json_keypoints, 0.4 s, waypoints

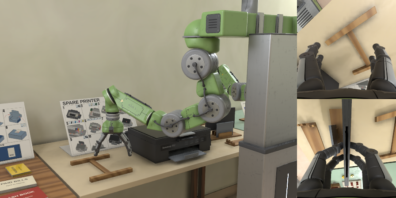R 563 -435 147, 1 0 -100, 99 -13 1, 6, tips 19 -10 146, 18 12 146, -18 11 146, -18 -11 145. L 423 383 93, 0 0 -100, 56 83 0, 126, tips 19 74 147, 18 -74 146, -18 -74 147, -18 74 147. Base. Camera -786 1013 567, 82 -55 -17, -56 -83 0
{"right": {"points": [561.8, -435.6, 266.7, 549.9, -433.6, 146.6, 575.7, -436.9, 146.8], "thumb": [18.5, -10.3, 146.1], "index": [18.4, 11.6, 145.9], "middle": [-18.4, 10.7, 145.8], "ring": [-18.4, -11.4, 145.5]}, "left": {"points": [423.0, 383.0, 212.8, 464.1, 443.7, 92.9, 381.8, 322.9, 92.7], "thumb": [18.8, 74.5, 146.8], "index": [18.4, -73.9, 146.5], "middle": [-18.4, -73.6, 146.7], "ring": [-18.4, 74.0, 147.0]}, "base": [0.0, 0.0, 0.000]}

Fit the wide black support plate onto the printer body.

{"right": {"points": [564.8, -425.4, 325.9, 555.6, -423.6, 205.9, 575.4, -426.1, 206.0], "thumb": [18.4, 21.4, 125.8], "index": [18.4, -31.2, 114.4], "middle": [-18.4, -30.8, 115.2], "ring": [-18.4, 28.7, 116.5]}, "left": {"points": [423.2, 383.0, 212.7, 464.1, 443.5, 92.7, 382.0, 322.9, 92.6], "thumb": [18.7, 74.4, 146.9], "index": [18.4, -74.0, 146.4], "middle": [-18.4, -73.7, 146.6], "ring": [-18.4, 74.4, 146.6]}}
